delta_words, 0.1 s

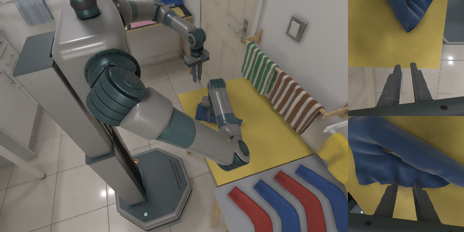R 136 867 657, 0 100 0, 94 0 -35, 31. L 65 748 887, 0 100 0, -90 0 -44, 20. Base. Camera 1641, -7 77 63, 100 9 0

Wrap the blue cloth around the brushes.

R right 3 down 2 near 1 tipaway 0 close 6 L right 0 B500500500
